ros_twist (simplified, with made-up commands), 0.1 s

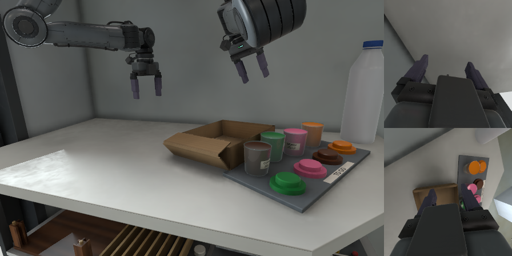R 456 -10 227, 35 -17 -92, 32 -90 29, 63. L 193 302 162, 0 1 -100, -97 -24 0, 94. Base. Camera -125 -553 265, 50 82 -27, 85 -52 -3

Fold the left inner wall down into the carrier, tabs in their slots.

right_twist: {linear: {x: -0.207, y: 0.134, z: -0.033}, angular: {x: -0.33, y: -0.09, z: 1.10}}
right_gripper: {position: 0.063}
left_twist: {linear: {x: 0.000, y: 0.000, z: 0.000}, angular: {x: 0.00, y: 0.00, z: 0.00}}
left_gripper: {position: 0.094}
cmd_vel: {linear: {x: 0.000, y: 0.000}, angular: {z: 0.00}}
